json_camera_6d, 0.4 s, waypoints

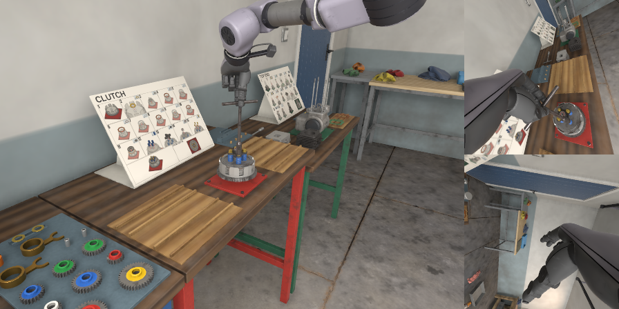R 501 -648 1458, 89 43 17, 10 -54 83, 96, tips 15 -12 123, 26 105 124, 5 106 125, -16 106 122, -40 102 103. L 25 -149 904, -2 92 39, 1 40 -92, 2, tips 15 -38 124, 21 -58 127, 5 -53 124, -12 -43 56, -28 -40 51. Base. Camera 492, 2 -92 -40
{"right": {"position": [0.501, -0.648, 1.458], "rotation": [-0.453, 0.721, 0.525, 0.100, -0.544, 0.833], "gripper": 0.096, "thumb": [0.015, -0.012, 0.123], "index": [0.026, 0.105, 0.124], "middle": [0.005, 0.106, 0.125], "ring": [-0.016, 0.106, 0.122], "little": [-0.040, 0.102, 0.103]}, "left": {"position": [0.025, -0.149, 0.904], "rotation": [1.000, 0.010, 0.017, 0.012, 0.395, -0.919], "gripper": 0.002, "thumb": [0.015, -0.038, 0.124], "index": [0.021, -0.058, 0.127], "middle": [0.005, -0.053, 0.124], "ring": [-0.012, -0.043, 0.056], "little": [-0.028, -0.040, 0.051]}, "base": [0.000, 0.000, 0.000]}

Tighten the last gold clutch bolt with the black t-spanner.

{"right": {"position": [0.501, -0.648, 1.458], "rotation": [-0.453, 0.721, 0.525, 0.100, -0.544, 0.833], "gripper": 0.096, "thumb": [0.015, -0.012, 0.123], "index": [0.026, 0.105, 0.124], "middle": [0.005, 0.106, 0.125], "ring": [-0.016, 0.106, 0.122], "little": [-0.040, 0.102, 0.103]}, "left": {"position": [0.025, -0.150, 0.905], "rotation": [0.955, -0.106, 0.276, 0.295, 0.385, -0.874], "gripper": 0.004, "thumb": [0.017, -0.038, 0.124], "index": [0.021, -0.060, 0.127], "middle": [0.005, -0.056, 0.124], "ring": [-0.012, -0.042, 0.056], "little": [-0.027, -0.040, 0.051]}, "base": [0.000, 0.000, 0.000]}
